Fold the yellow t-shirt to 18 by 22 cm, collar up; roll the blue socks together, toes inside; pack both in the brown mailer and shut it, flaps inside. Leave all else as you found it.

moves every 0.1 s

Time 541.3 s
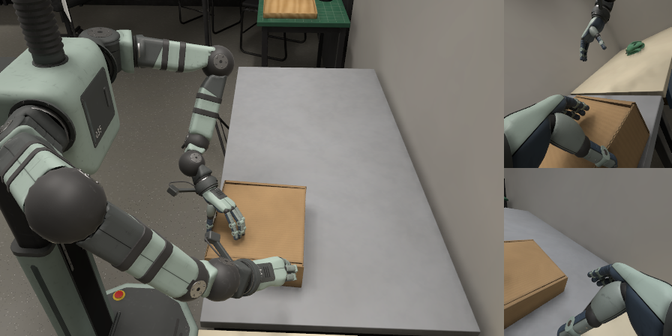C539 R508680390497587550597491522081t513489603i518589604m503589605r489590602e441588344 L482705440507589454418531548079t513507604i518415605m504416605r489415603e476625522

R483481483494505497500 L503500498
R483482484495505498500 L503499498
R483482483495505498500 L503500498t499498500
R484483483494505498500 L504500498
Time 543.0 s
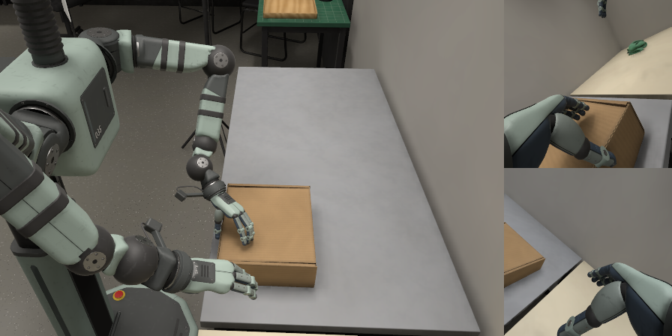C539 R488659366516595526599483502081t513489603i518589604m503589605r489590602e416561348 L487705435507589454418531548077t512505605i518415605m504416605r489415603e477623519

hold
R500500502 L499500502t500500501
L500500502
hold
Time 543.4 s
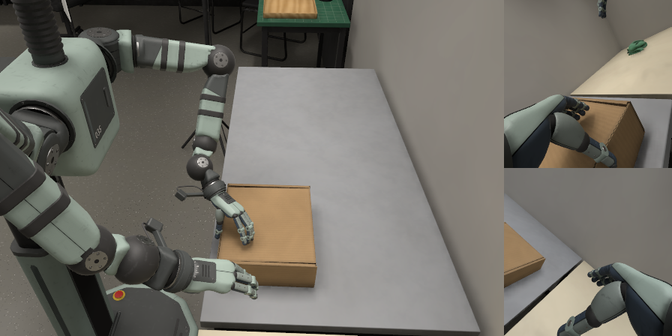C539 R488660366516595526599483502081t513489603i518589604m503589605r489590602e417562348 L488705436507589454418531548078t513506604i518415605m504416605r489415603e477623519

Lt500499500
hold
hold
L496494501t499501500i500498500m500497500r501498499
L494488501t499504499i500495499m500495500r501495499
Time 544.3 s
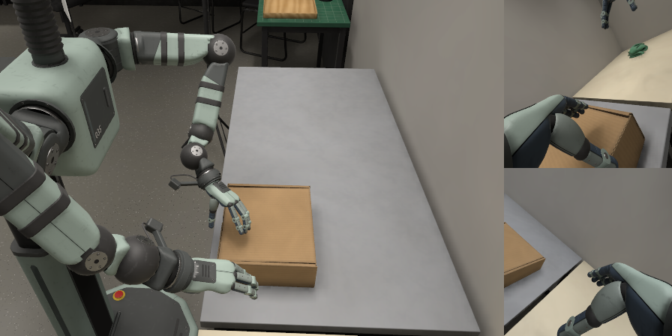C539 R488660366516595526599483502081t513489603i518589604m503589605r489590602e417562348 L484695437507589455417530547081t512510603i518411604m504411605r490410602e478617521

L498473512502495502500e498473512
L497471518503494503500e495469516
L497470525503494503500e492466521
L498471531503494502500
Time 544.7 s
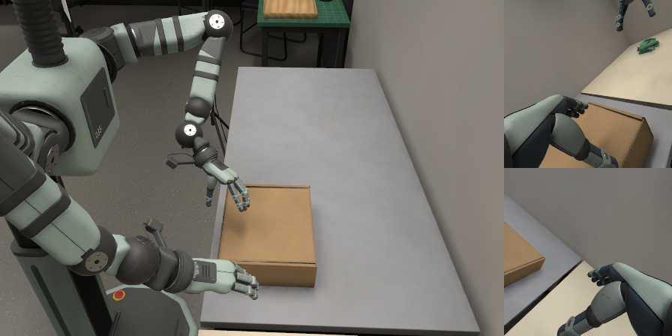C539 R488660366516595526599483502081t513489603i518589604m503589605r489590602e417562348 L484682445508591460412525541081t512510603i518411604m504411605r490410602e476604529

L498473533503493502500
L498476534503493503500
R499499501 L498479534503494503500
L498482534503495502500
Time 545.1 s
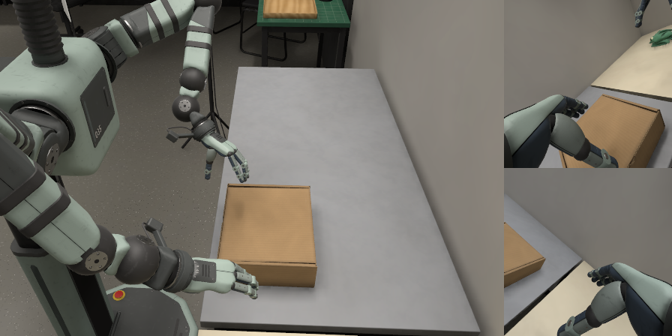C539 R488660366516595526599483502081t513489603i518589604m503589605r489590602e417562348 L484673458508593464408521534081t512510603i518411604m504411605r490410602e469588538

L499485533503496501500e477484528
L500490522502497500500e484495522
hold
hold
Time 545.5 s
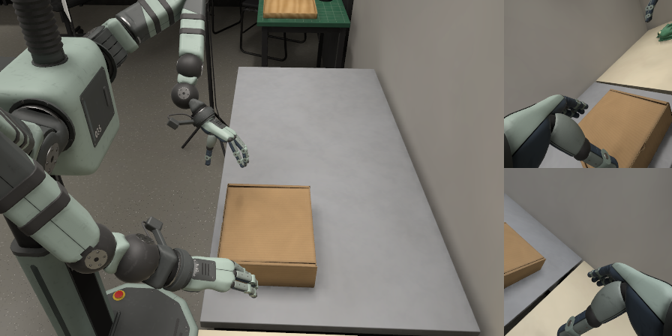C539 R488659367516595526599483502081t513489603i518589604m503589605r489590602e417562348 L484669468509594467407520530081t512510603i518411604m504411605r490410602e462584547

hold
L499500500
hold
hold
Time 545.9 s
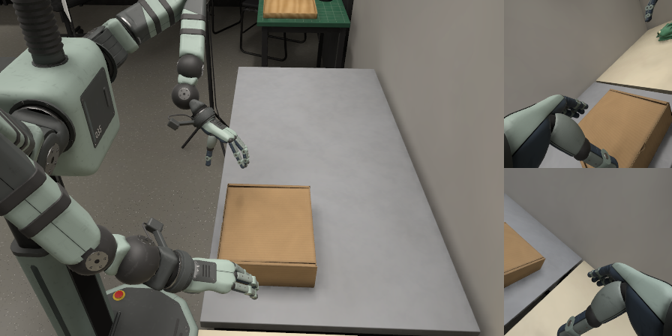C539 R488660366516595526599483502081t513489603i518589604m503589605r489590602e417562348 L484669468509594467407519530081t512510603i518411604m504411605r490410602e462585547

hold
hold
hold
hold
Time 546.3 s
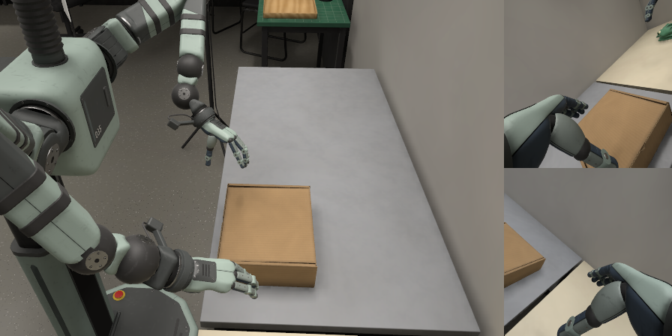C539 R488659366516595526599483502081t513489603i518589604m503589605r489590602e417562348 L484669468509594467407519530081t512510603i518411604m504411605r490410602e462585547

hold
hold
hold
hold
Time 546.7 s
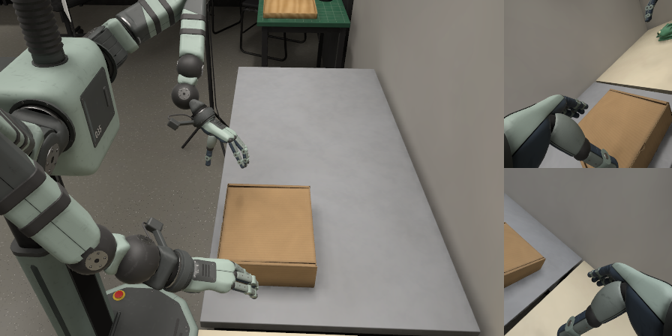C539 R488659366516595526599483502081t513489603i518589604m503589605r489590602e417562348 L484669468509594467407519530081t512510603i518411604m504411605r490410602e462585547

hold
hold
hold
hold
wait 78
done
